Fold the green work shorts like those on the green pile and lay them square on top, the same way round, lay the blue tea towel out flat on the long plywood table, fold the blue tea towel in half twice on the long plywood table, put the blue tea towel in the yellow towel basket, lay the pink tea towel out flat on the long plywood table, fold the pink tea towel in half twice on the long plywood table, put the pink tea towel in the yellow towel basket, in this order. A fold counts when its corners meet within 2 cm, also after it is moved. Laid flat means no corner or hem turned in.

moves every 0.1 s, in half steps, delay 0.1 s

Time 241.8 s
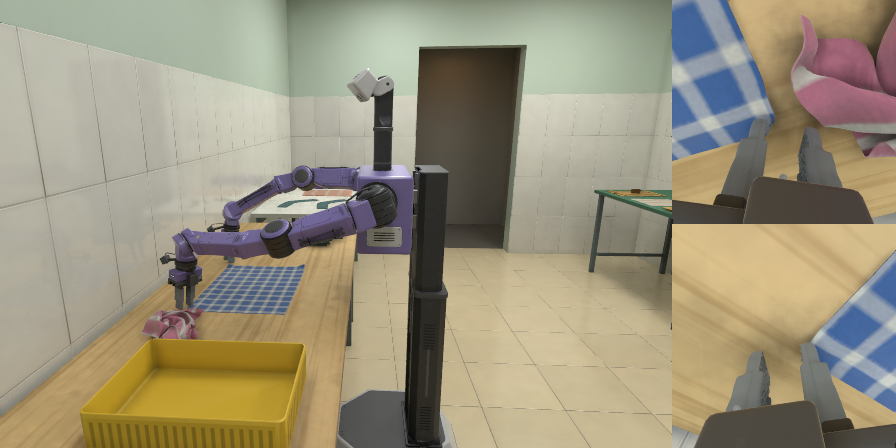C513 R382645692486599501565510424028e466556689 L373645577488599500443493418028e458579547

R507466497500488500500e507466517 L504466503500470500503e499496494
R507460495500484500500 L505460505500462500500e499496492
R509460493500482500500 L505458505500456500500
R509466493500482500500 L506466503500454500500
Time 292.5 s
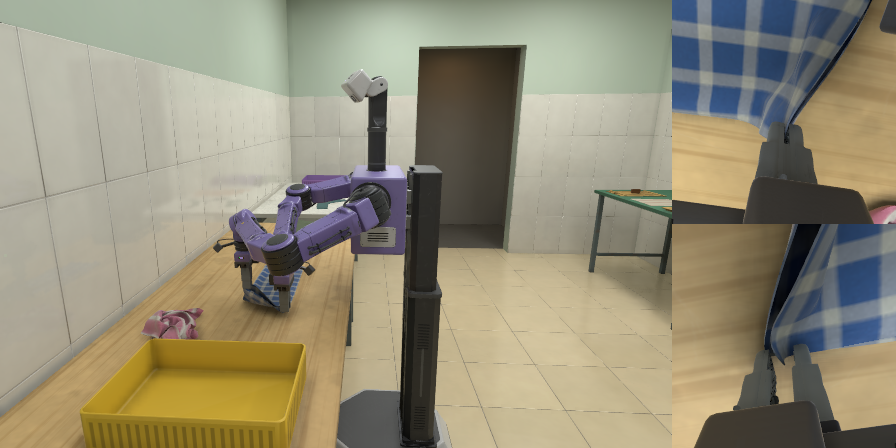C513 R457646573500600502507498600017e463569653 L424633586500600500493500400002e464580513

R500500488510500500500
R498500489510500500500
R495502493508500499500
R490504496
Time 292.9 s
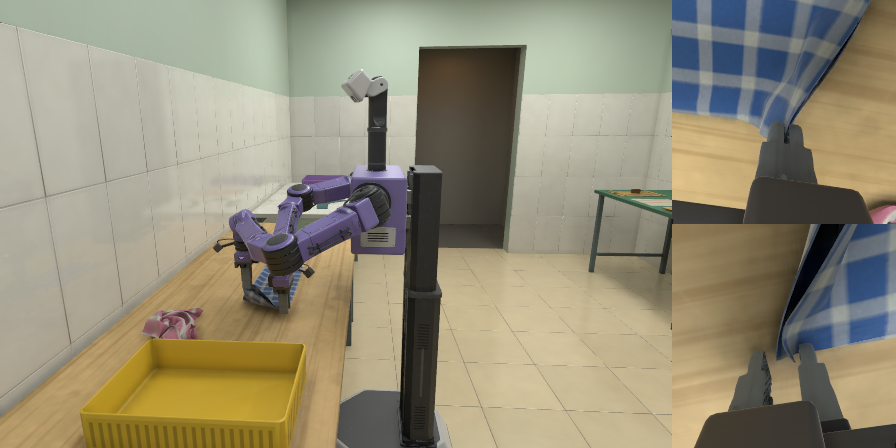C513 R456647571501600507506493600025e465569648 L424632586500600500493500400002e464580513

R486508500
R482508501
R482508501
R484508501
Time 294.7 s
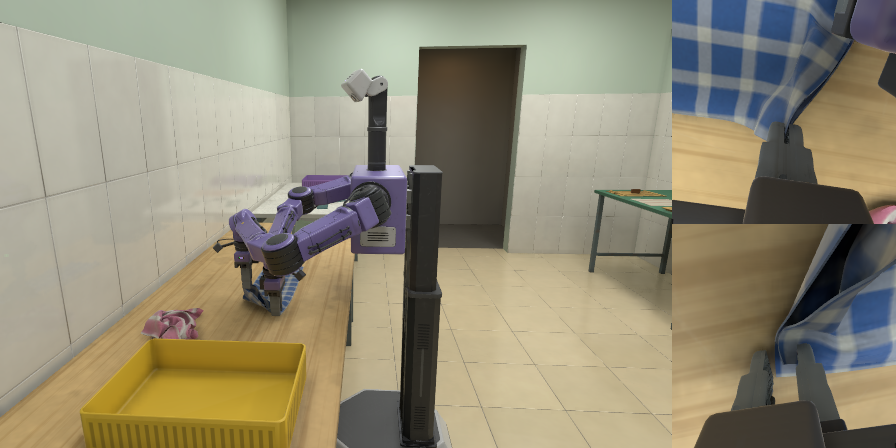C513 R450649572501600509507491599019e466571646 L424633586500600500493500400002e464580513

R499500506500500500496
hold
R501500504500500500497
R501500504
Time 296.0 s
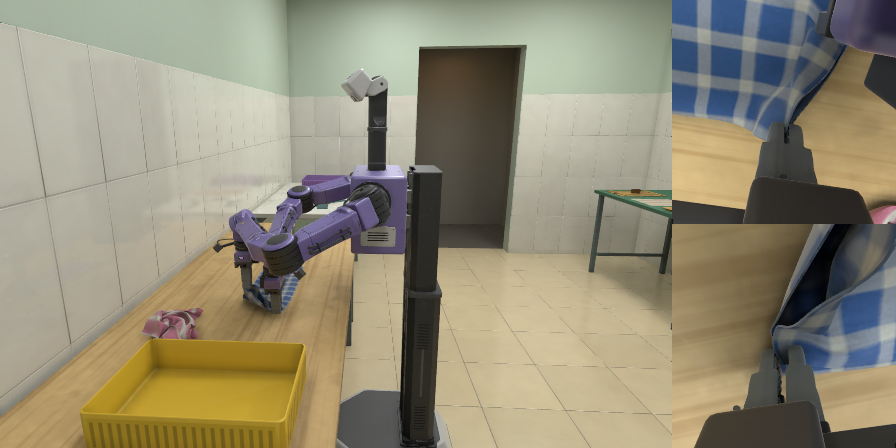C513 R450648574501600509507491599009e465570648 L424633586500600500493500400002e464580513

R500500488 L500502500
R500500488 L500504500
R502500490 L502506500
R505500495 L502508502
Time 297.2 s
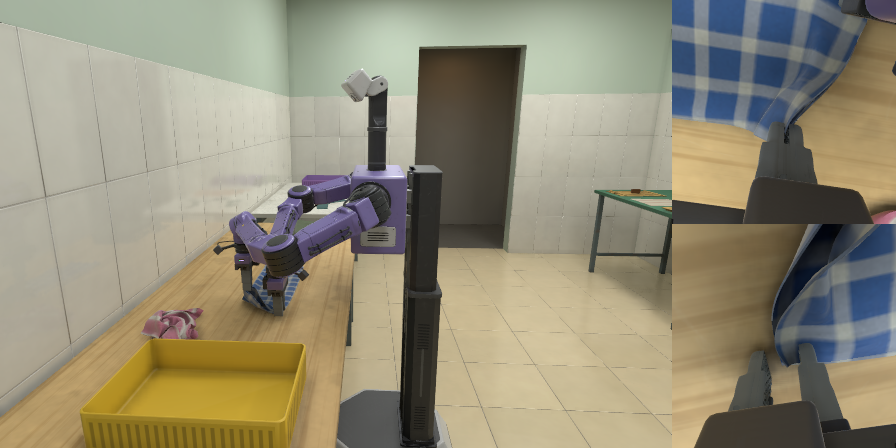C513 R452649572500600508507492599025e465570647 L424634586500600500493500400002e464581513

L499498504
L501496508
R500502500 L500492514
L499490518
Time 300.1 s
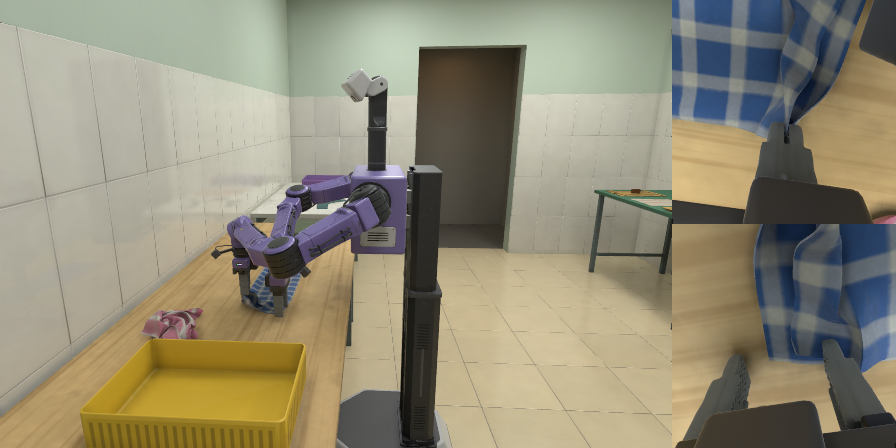C513 R453649574500600498507502600061e463570655 L423637585500600500494500400002e465582512

L512498526
L516498537e490508521
L519496546
L520496548
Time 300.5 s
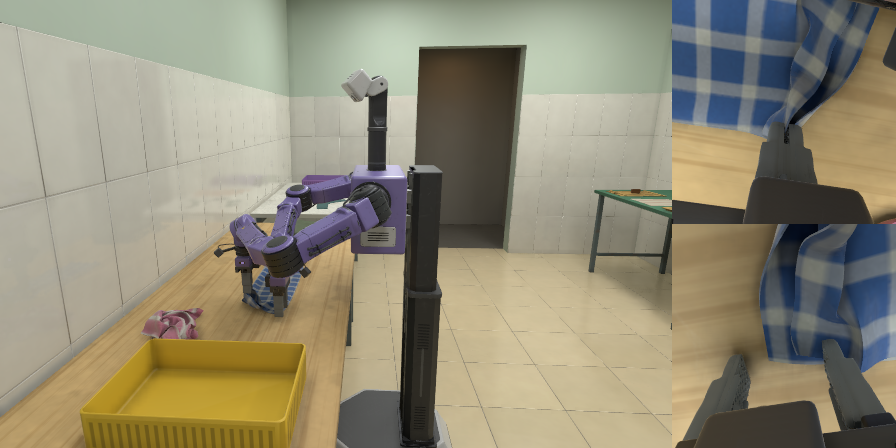C513 R453649574499600499507501600061e463570655 L425637590500600500494500400002e463583515

L517496542e482486523
L515496531e485482514
L509498520e488482508
hold
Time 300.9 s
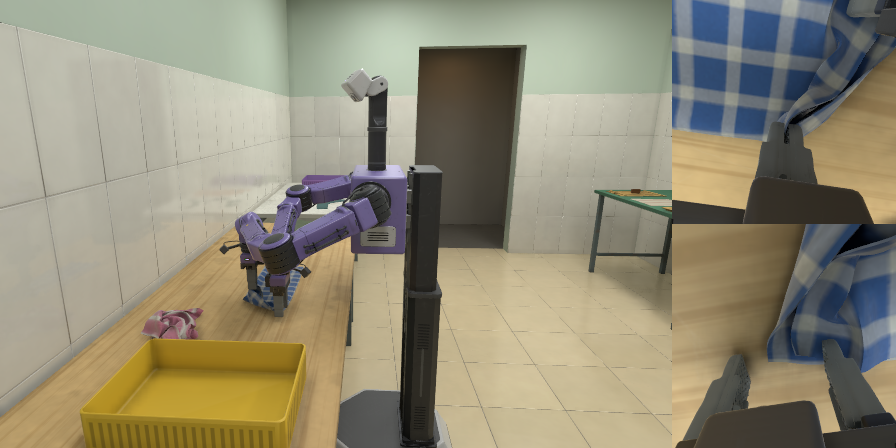C513 R453649574499600499507501600061e463570655 L427636595500600500494500400002e461581518

hold
hold
hold
R500498498 L497500493
R501494496 L494500485e502488488
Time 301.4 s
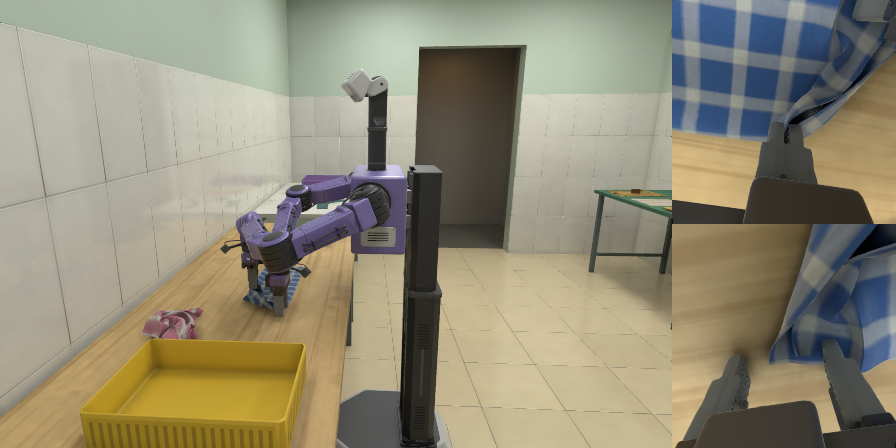C513 R453649574499600499507501600061e463570655 L427636596500600500494500400002e461580519

R501490494 L489502472e506480477
R499486494498500500497 L485504459
R499486494 L482508452500502500500
R501488496500500500492 L482512450
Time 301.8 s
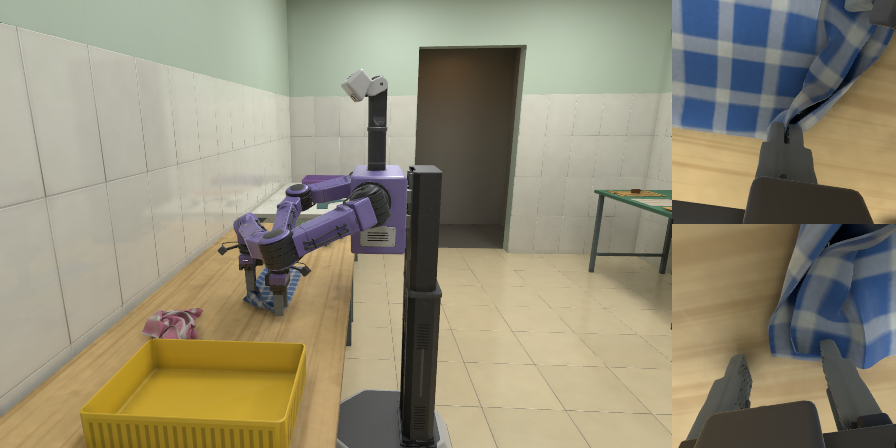C513 R453647573500600498507502600058e463570655 L426637591500600500494500400002e461578516

R501488496 L486516451
R501486496502500498492e501496494 L488520453
R501482496e501498496 L489524456
R503480494502500498492 L491528460
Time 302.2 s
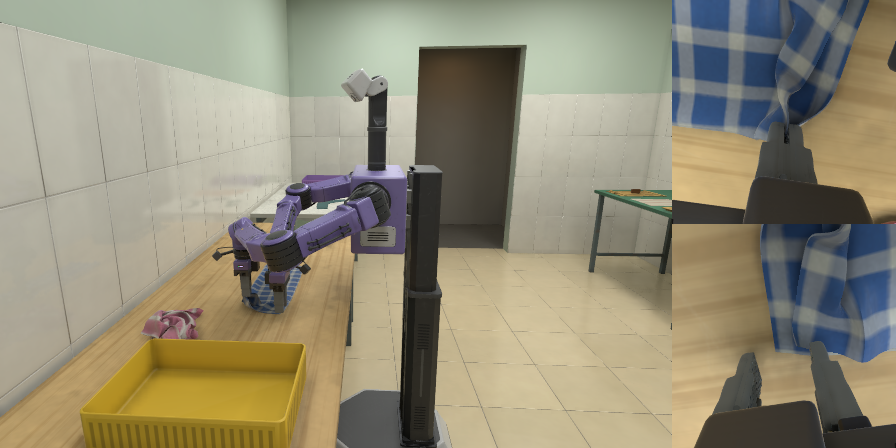C513 R453645573500600499507501600042e463568654 L423639584500600500493500400002e464577511

R503480494 L494534462
R503482494 L496538467
R503486496 L497534473
R501490496 L497526481
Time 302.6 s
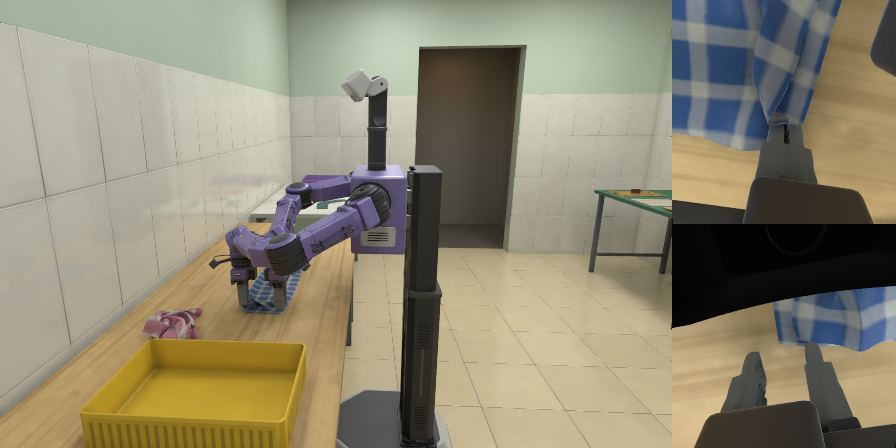C513 R453642572500600499507501600034e463568653 L422644578500600500493500400002e467579508

R500494498 L498516489
R500496500500500500497
R500498500
hold
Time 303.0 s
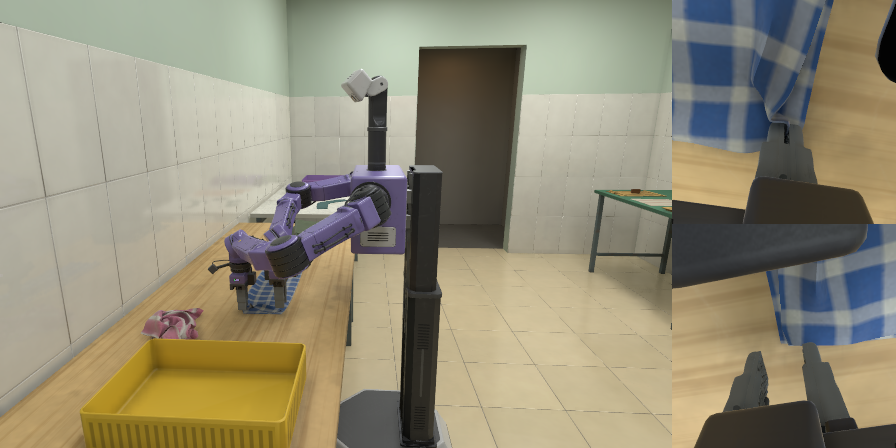C513 R454641571501600499507501600031e463567653 L422647576500600500493500400002e468580507

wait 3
R498502502
R496506501502500500500
R493510503504500501500
R491512503
R491512505504500501500
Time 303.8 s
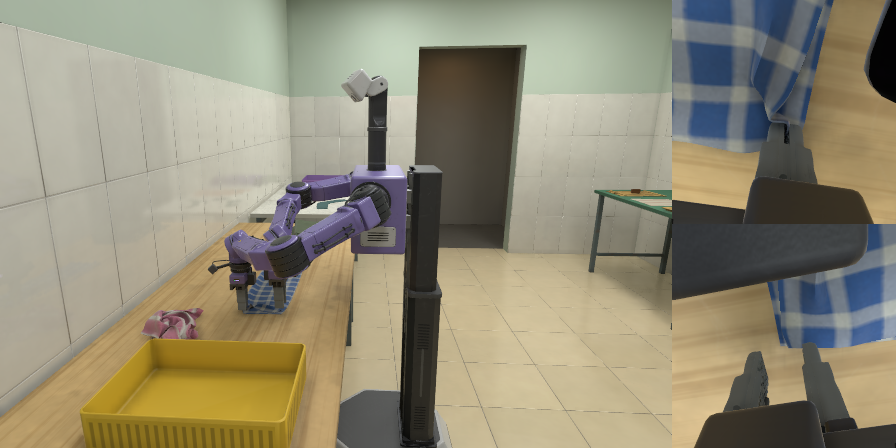C513 R453642572500600500507500600031e463567652 L422647576500600500493500400002e468580507

R491512505504500501500
R491512505506500501500
R491512503
R491512503504500499500
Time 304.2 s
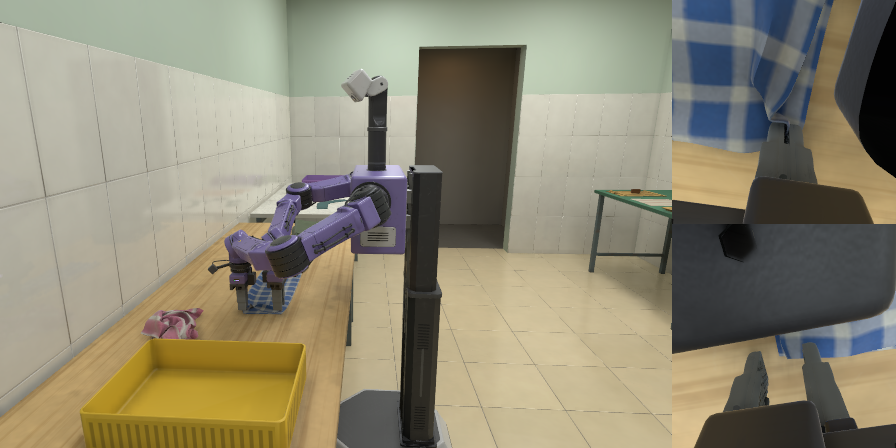C513 R451644572500600502507498600031e463567651 L422647576500600500493500400002e468580507

R494514501504500499500
R496514501
R498514502
R500514500e504514503
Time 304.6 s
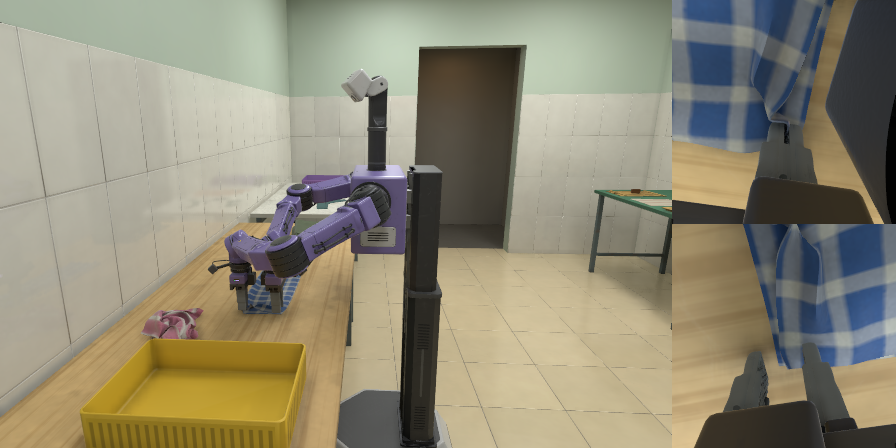C513 R450646572501600505506495600031e464568649 L422647576500600500493500400002e468580507

R500514500
R500514500
R500514500
R500514500
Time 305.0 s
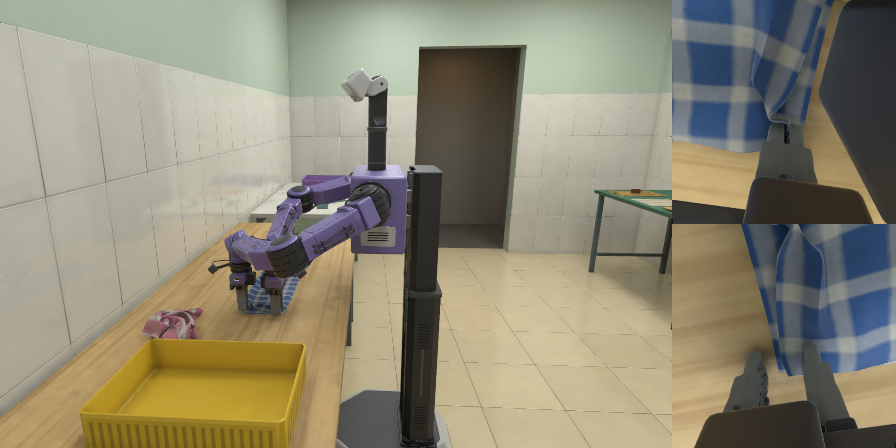C513 R450648572501600505507495600031e465570649 L422647576500600500493500400002e468580507

R500510500
R500500500
hold
R500500500
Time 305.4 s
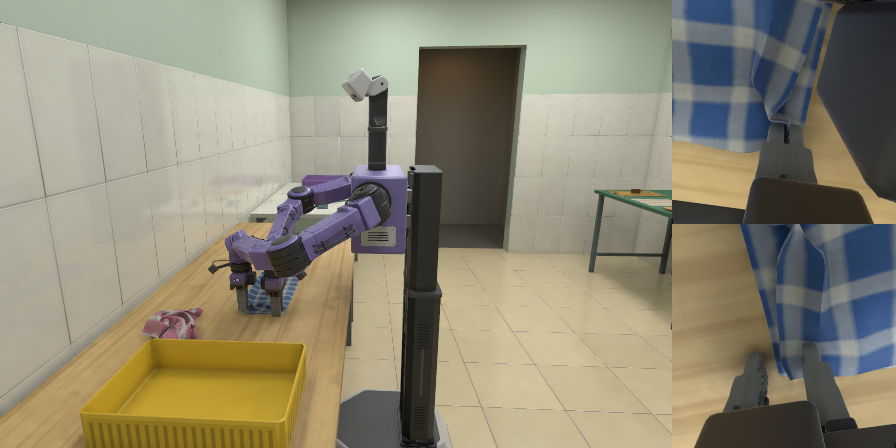C513 R450649572500600505507495600031e465571649 L422647576500600500493500400002e468580507

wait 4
R500504500
R500506500
R500508500
R500510500
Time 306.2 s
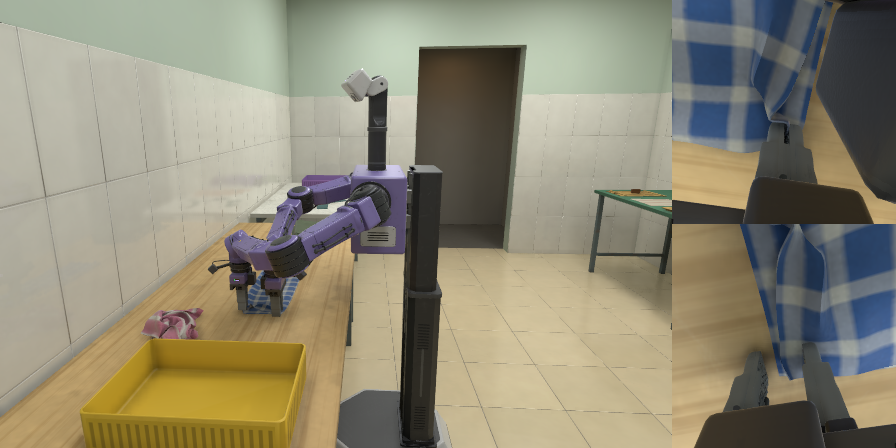C513 R450649572501600505507495600031e465571649 L422647576500600500493500400002e468580507

hold
hold
hold
R500510500498500500496
R500510502
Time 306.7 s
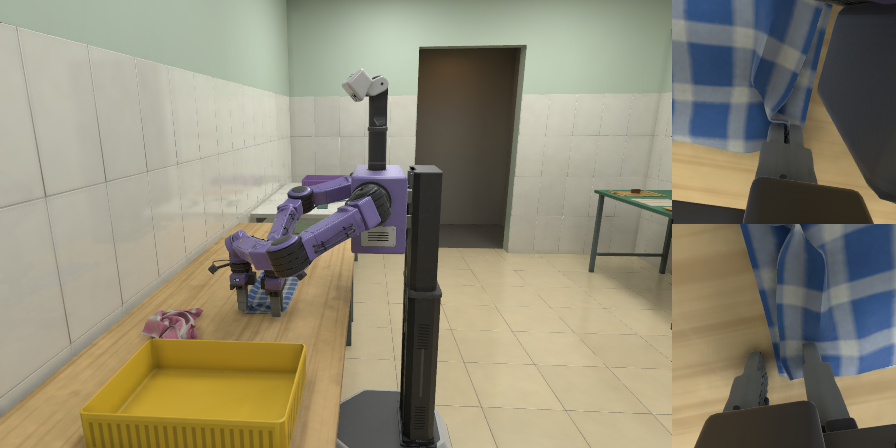C513 R450649572500600506507494600028e465571649 L422647576500600500493500400002e468580507

R501510504498500500496
hold
R501510504500500500497
hold
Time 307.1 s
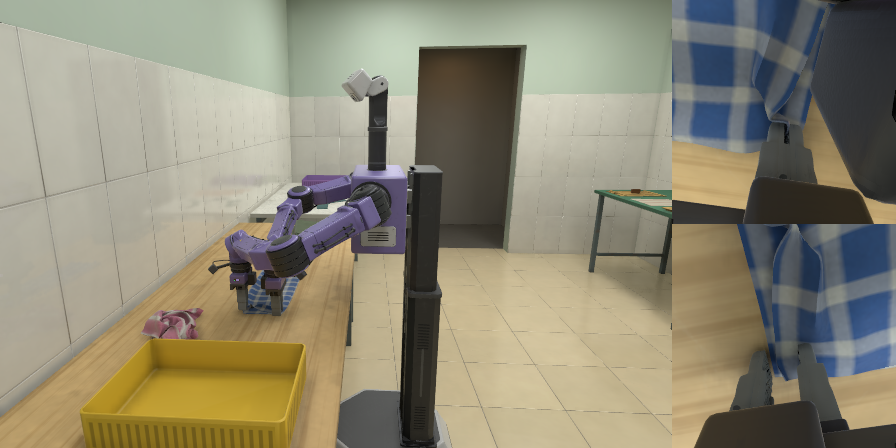C513 R450649573500600505507495600022e465570649 L422647576500600500493500400002e468580507

R501510504502500500495
R501510506
R501512506502500498495
R501510508504500499500
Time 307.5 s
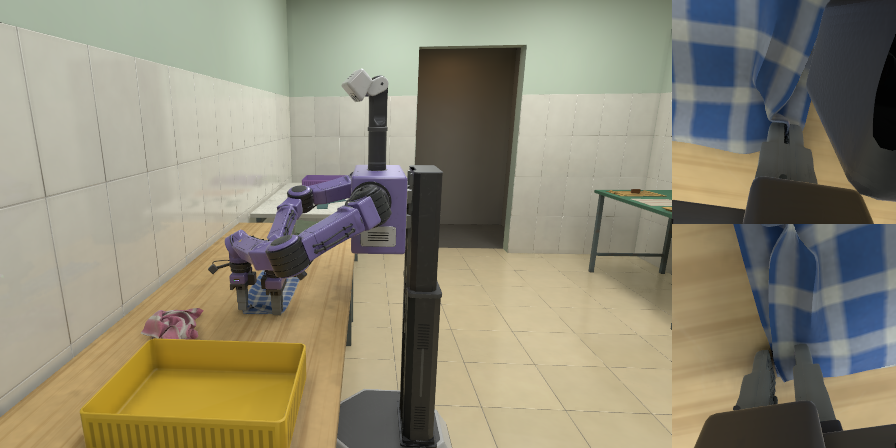C513 R450649573500600506507494600017e464570649 L422647576500600500493500400002e468580507

R501510508504500499494
R501510508
R501510508504500499496
R501510508506500499500
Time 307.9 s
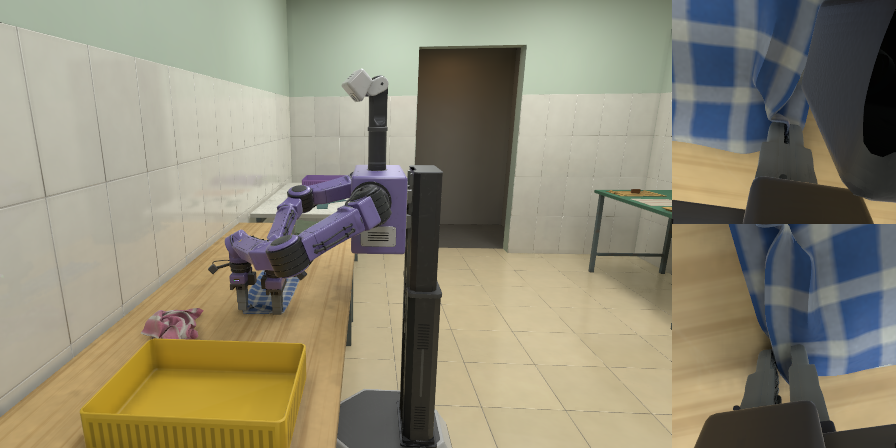C513 R450649574500600508506492599011e465570649 L422647576500600500493500400002e468580507

R501510508508500499500e505512493
Re508536501
Re512564510
Re514572513
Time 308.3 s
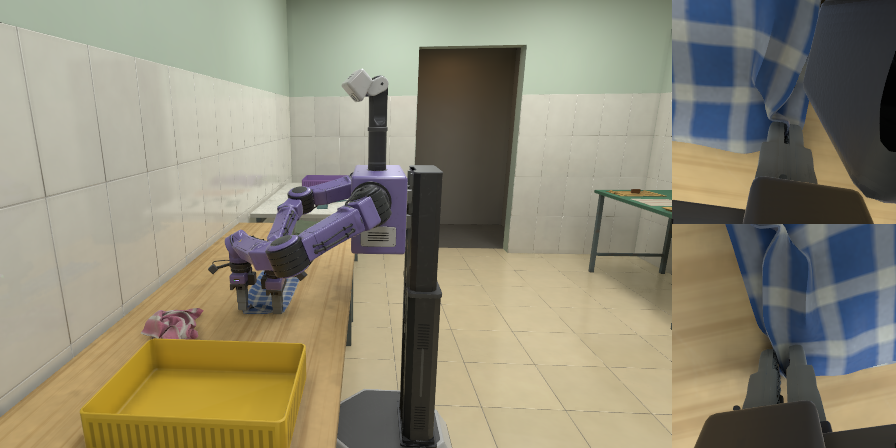C513 R450649574500599511506489599010e465571648 L422647576500600500493500400002e468580507

hold
hold
hold
hold
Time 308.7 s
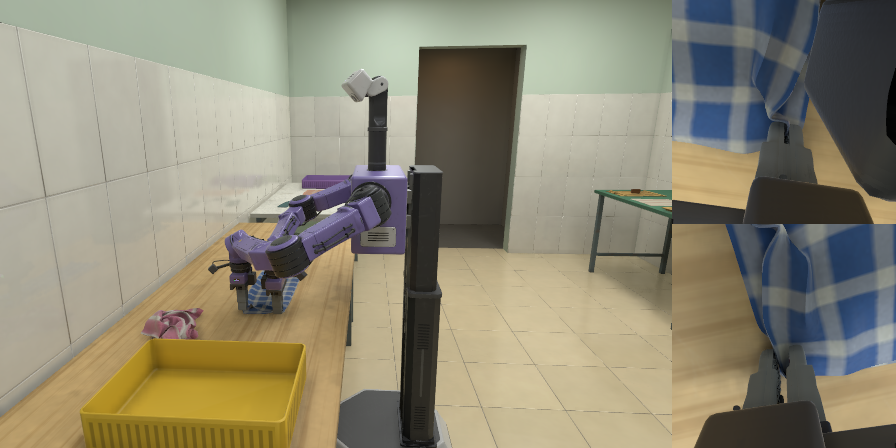C513 R451649575500599511506489599010e467579650 L422647576500600500493500400002e468580507

hold
R499510506500500500497
R499510506498500500490
R501510506498500500497
R501510506496500499500
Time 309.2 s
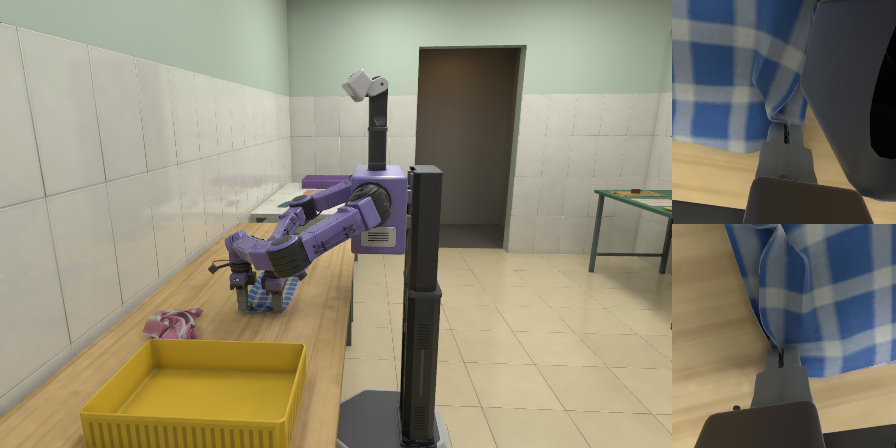C513 R450649575500599511506489599002e467579650 L422647576500600500493500400002e468580507

hold
R499510506496500499500
hold
R499510504498500498500
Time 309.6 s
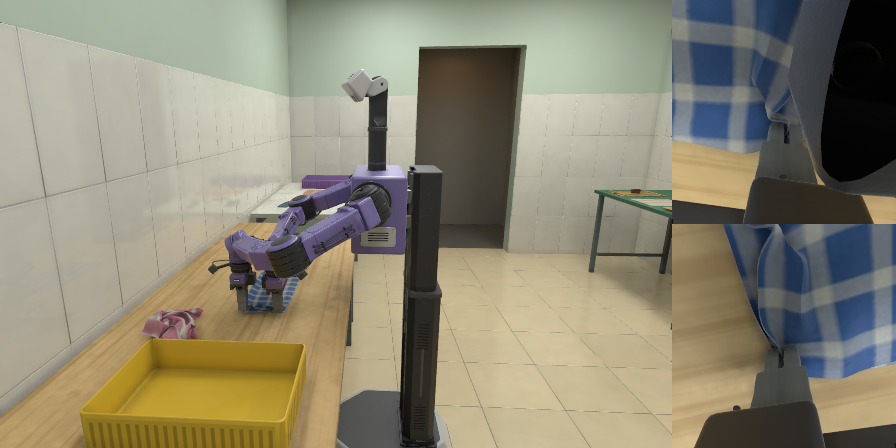C513 R451649575500600509506491599002e466579652 L422647576500600500493500400002e468580507

hold
R499508504
R501502508 L497494504
R504494513498502500500e497506520 L497488508
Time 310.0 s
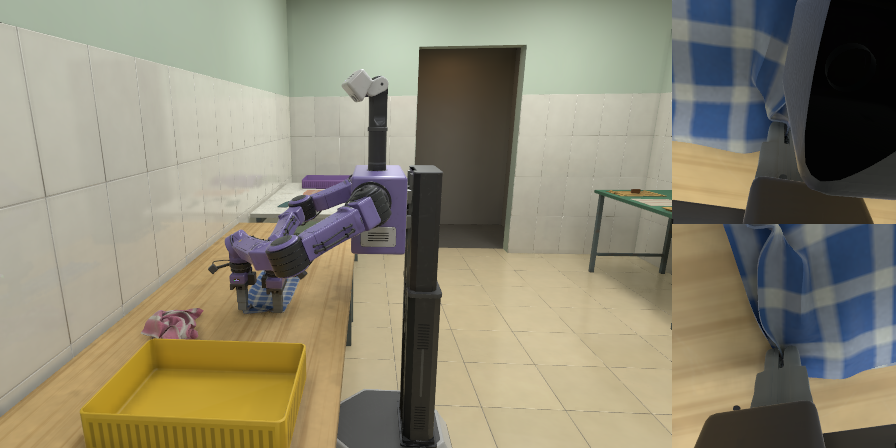C513 R451649575501600508506492600002e466580652 L422647576500600500493500400002e468580507

R505480517 L496476513
R509468518494500501500 L497470518
R509464518 L499470520
R508468514 L499474516
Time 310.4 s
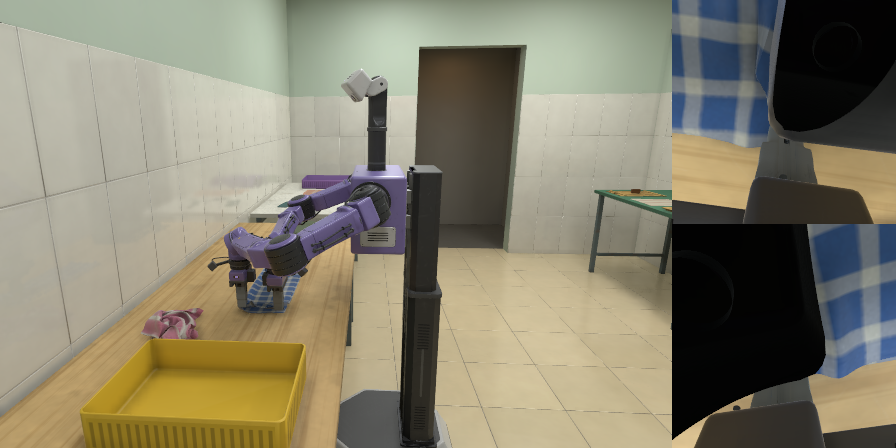C513 R451647577501600506507494600002e465579656 L421644578500600500493500400002e467578508

R505478509498500500500 L498482512
hold
hold
hold
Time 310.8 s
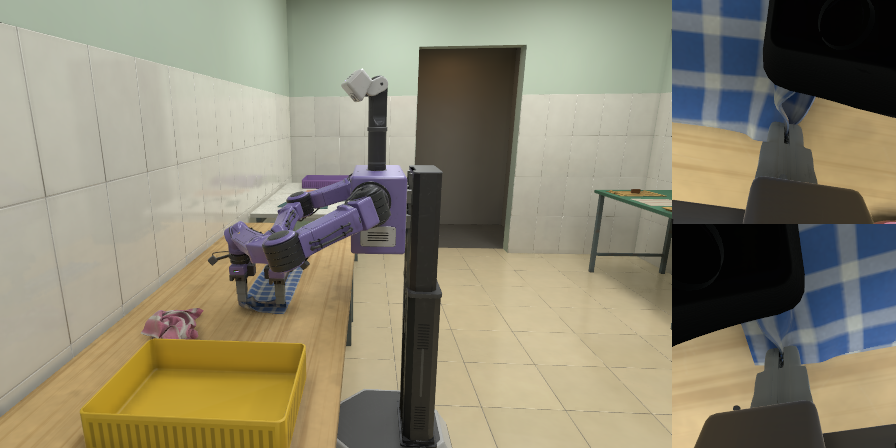C513 R452643579500600504507496600002e463577659 L421641580500600500493500400002e465577509

hold
R501496504 L501496504
R500488510498500500500 L500490510
R500474522 L500478524
R500460535496500499500e490484547 L500466536
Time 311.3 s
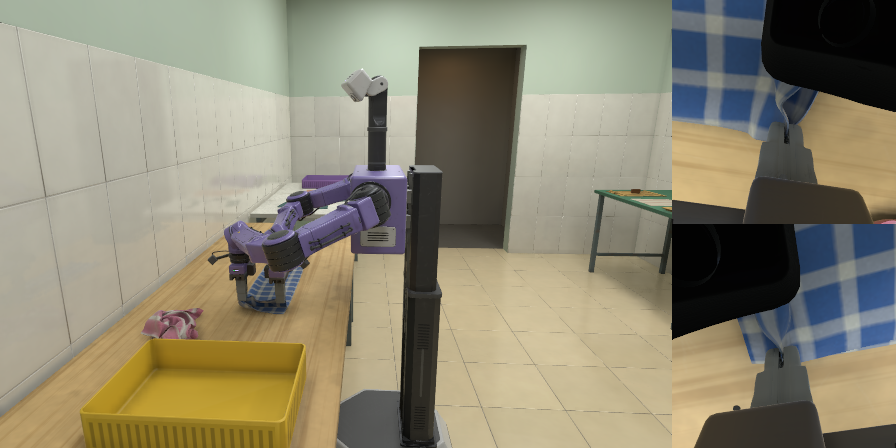C513 R452642579500600504507496600002e463577660 L421640580500600500493500400002e465577509

R502446549494500501500e487478563 L501454553e476490532
R504436560494500501500e488472573 L501442563
R504424570e488460579 L504430574
R505418578496500499500e492452584 L504422582
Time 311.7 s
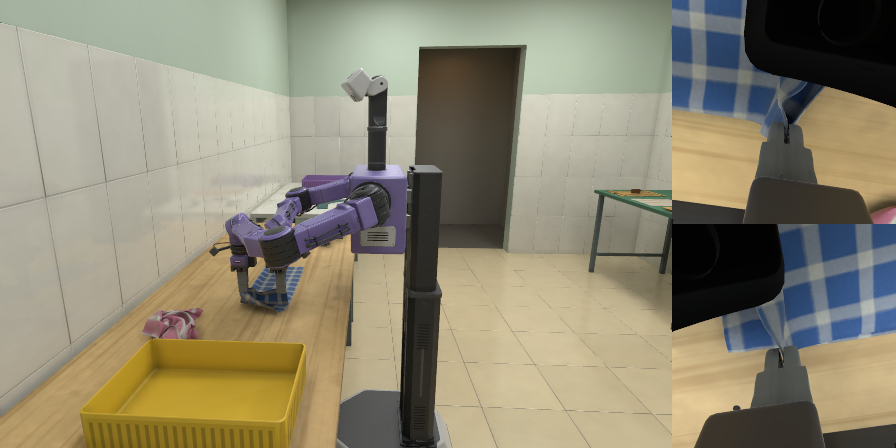C513 R452635586500600501507499600002e461574668 L421634587500600500493500400002e462575514

R506408586e497446589 L505412590
R506404594e504444596 L506406596
R507406599e510440595 L507406599
R509416601e517446592 L507414599
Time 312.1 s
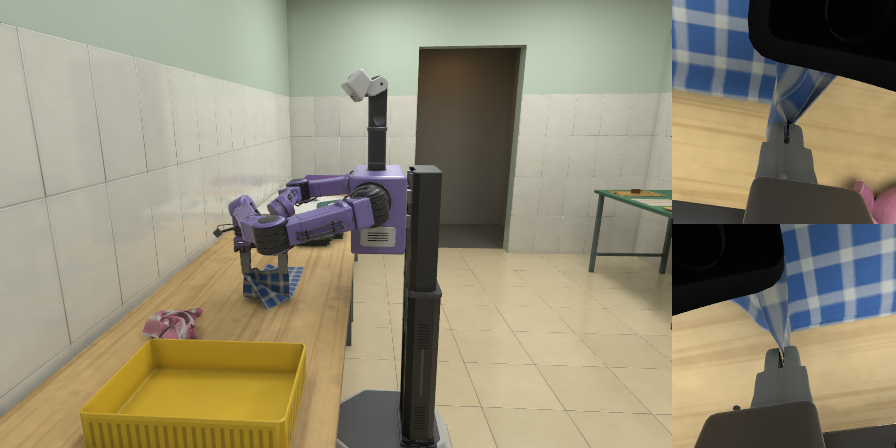C513 R453621598500600499507501600002e461566682 L421621600500600500493500400002e455569524

R509426599e523452593 L508426597
R508436595 L508436595
R507448588 L507448590
R507458580e532474572 L506458582
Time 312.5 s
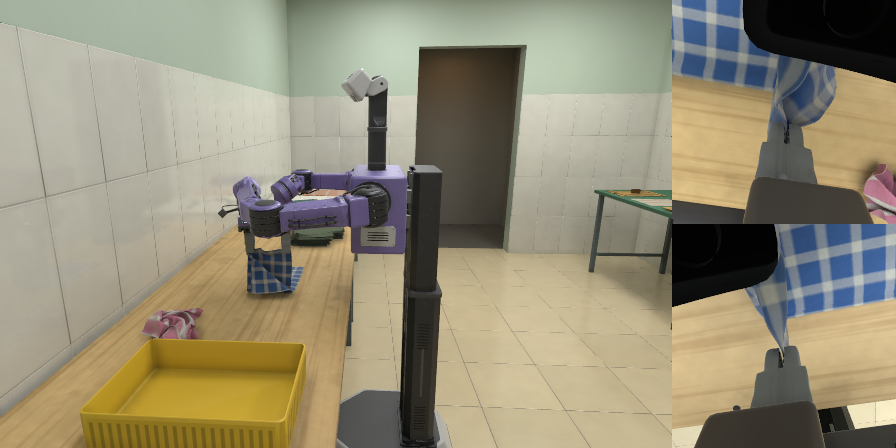C513 R454608615500600499507501600002e465557701 L423608617500600500493500400002e450559540

R507472564e527488555 L505472564
R504482545 L504482545
R503490527 L502490525
R500496512
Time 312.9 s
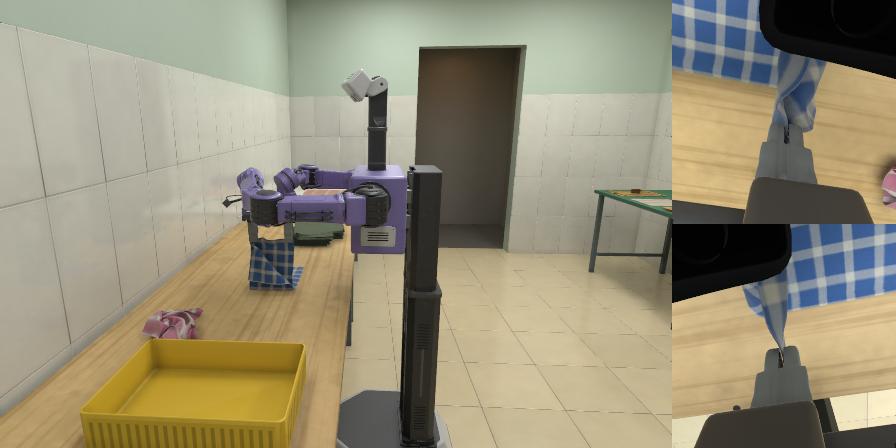C513 R455604624500600499507501600002e468555707 L423604627500600500493500400002e450557547

hold
hold
hold
hold
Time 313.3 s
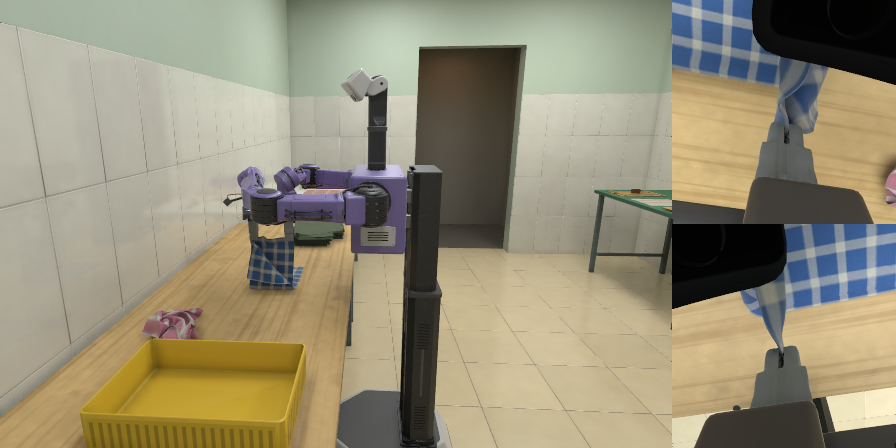C513 R455603626500600500507500600002e469555709 L423603628500600500493500400002e450556549

hold
hold
R500500498 L498500498500498500500 B500500498
R501500496 L499500496 B500500496
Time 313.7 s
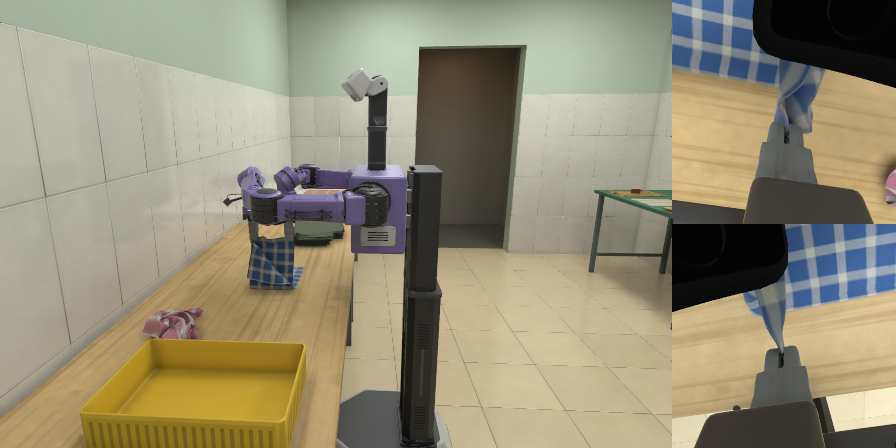C513 R455603626500600500507500600002e469555709 L423603628500600500493500400002e450556549

R499500496500498500500 L499500494 B500500492
R499500494 L500500490500498500500 B500500489
R499500492500496500500 L498500487500496500500 B500500487
R498500487500496500500 L497500481 B500500485
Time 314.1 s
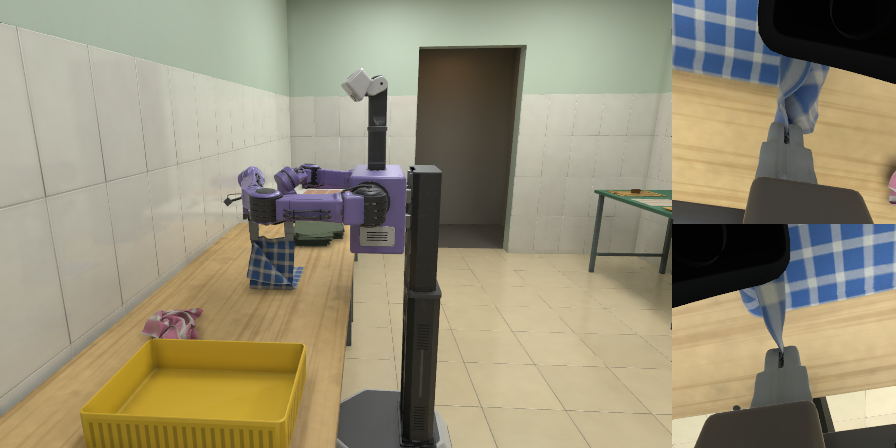C513 R456603627500600500508500600002e471555710 L424603630500600500492500400002e448556550

R497500481500494500500 L496500477500494500500 B500500483
R496500477500494500500 L497500471500494500500e500504476 B500500481
R496500475500492500500 L496500467500492500500e502504466 B500500479
R495500473500490500500 L494500462500490500500e500506464 B500500478
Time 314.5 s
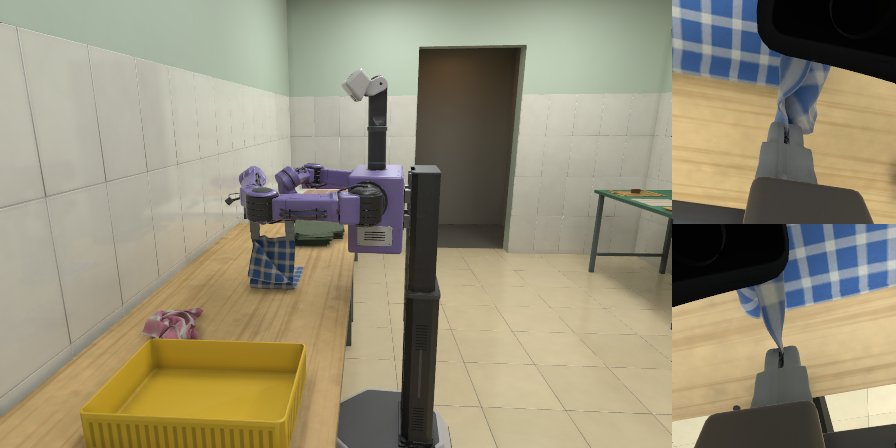C513 R456603629500600500510500599002e475555711 L424603632500600500490500401002e445556552

R493500468500490500500 L493500458500490500500 B500500477
R494500466500490500500e483508471 L492498454500490500500 B500500477
R494500464500488502500 L492500450500490500500 B500500476
R492498462500488502500 L491498448500488500500 B500500476
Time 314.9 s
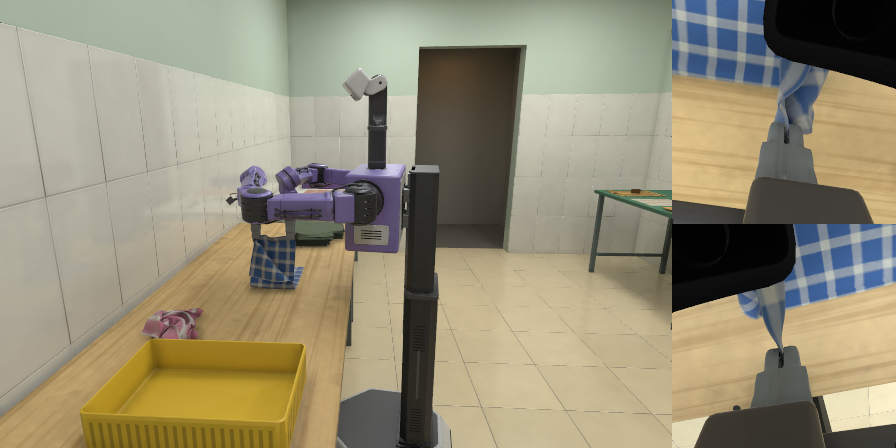C513 R456603631501600500512500599002e479555711 L424603634500600500488500401002e441557552

R492498462500488502500 L493498448500488500500 B500500476
R492500462500488500500 L493500448500488500500 B500500478
R492500462500488500500 L493500448500488500500 B500500479
R492500462500488500500e480506462 L491500448500488500500 B500500480
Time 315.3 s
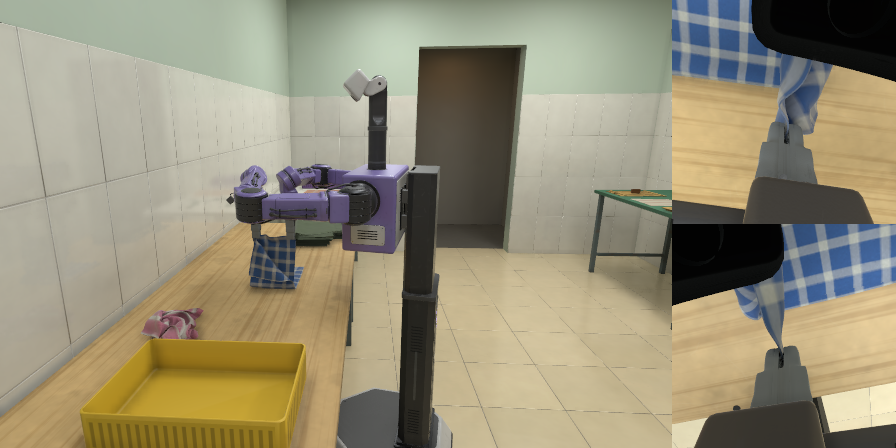C513 R456603631500600500512500599002e483555710 L425603634500600500488500401002e437556551

R492500462500488500500 L492500450498488500500 B500500481
R494500466498488500500 L492500454498488500500e505500458 B500500484
R495500469498490500500 L493500458498490500500e504506462 B500500486
R495500471498490500500 L493500460500490500500 B500500488
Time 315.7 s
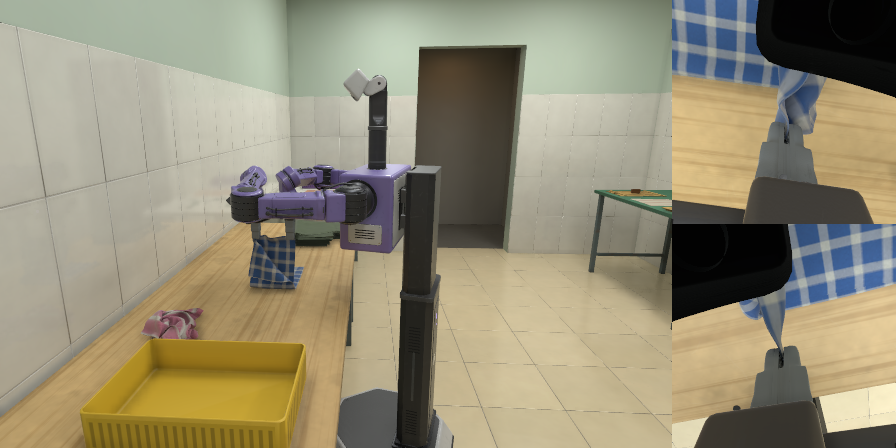C513 R456603630500600500511500599002e485556708 L424603633500600500489500401002e435556550

R497498473500492500500 L494498464500492500500 B500500491
R496500477500494500500 L495500469500492500500 B500500494
R497500481500494500500 L496500475 B500500496
R496500485 L497500481500496500500
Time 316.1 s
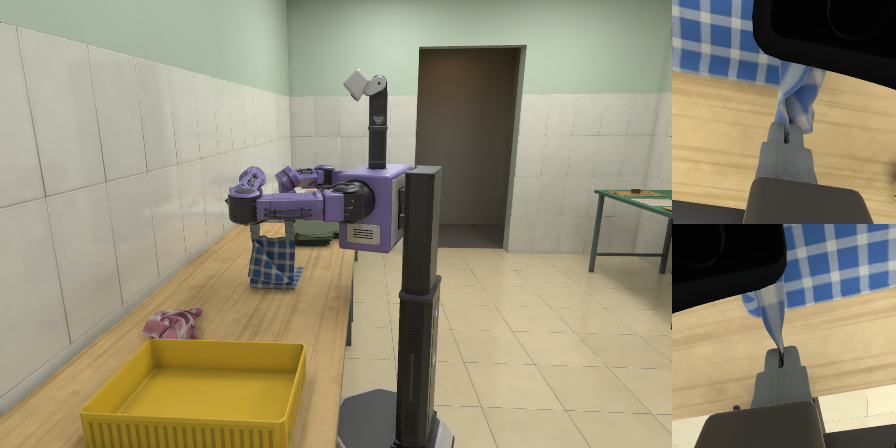C513 R456603628500600500509500600002e486556706 L424603631500600500491500400002e434556548

R498500487500496502500 L498500486500496500500
R498500489 L498500487
R499500494500498500500
L499500494
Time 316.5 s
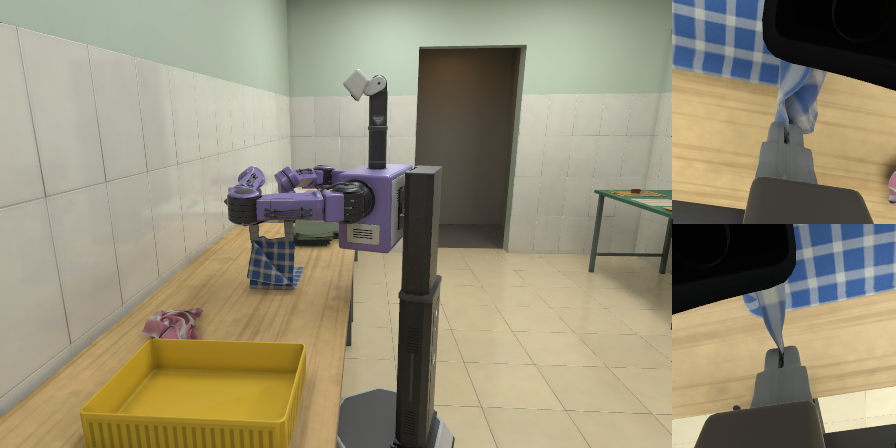C513 R456603626500600500507500600002e485556705 L424603629500600500493500400002e435556546

hold
hold
hold
R502504511 L500504510
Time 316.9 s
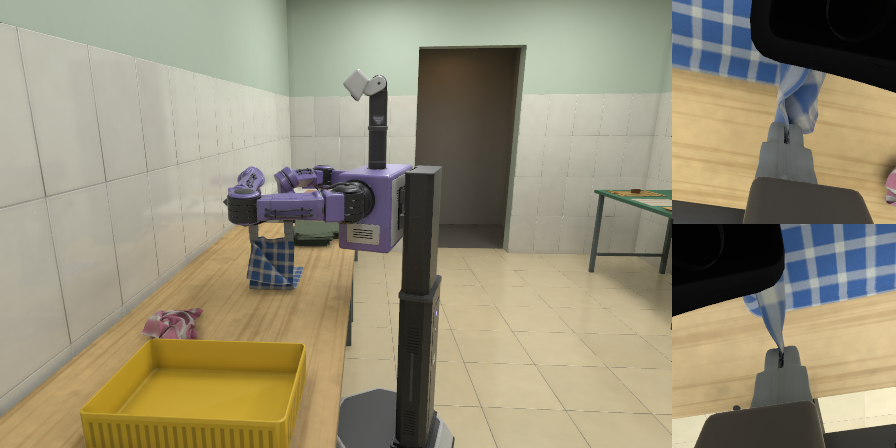C513 R455603626500600500507500600002e485556704 L423603628500600500493500400002e435556545

R502512523 L502512523
R504526547 L504526547
R504538570e531534554 L504538572
R507550588e545546571 L505550590e493532586
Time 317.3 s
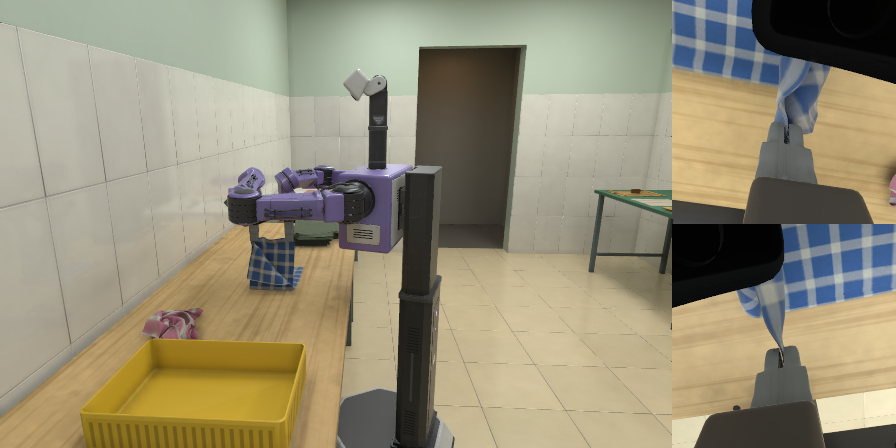C513 R456605630500600500507500600002e487558709 L424605632500600500493500400002e434557551

R508560597e554550576 L505560600
R510568597e559552573 L507568599
R508572593e562556565 L508572597
R509576589 L507576590
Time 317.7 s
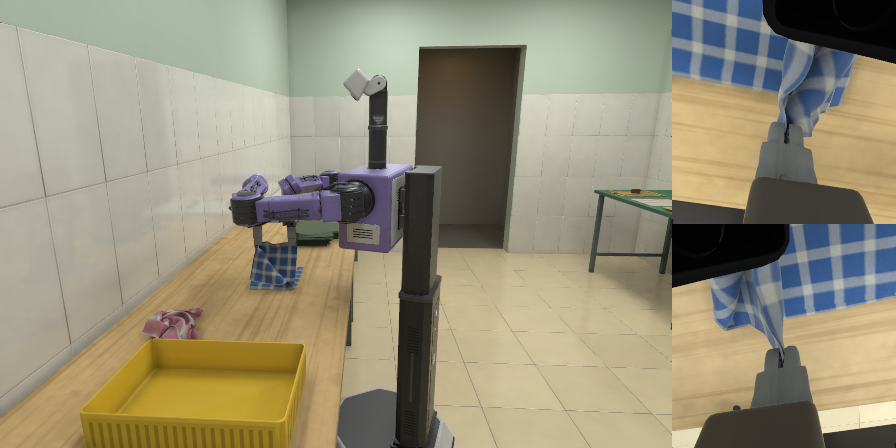C513 R457613643500600500507500600002e494564718 L424613645500600499493499400002e434561562

R508578585 L506580584
R508580583 L506582582
R507580578e562548539 L505580580
R507578576e563546535 L505578578
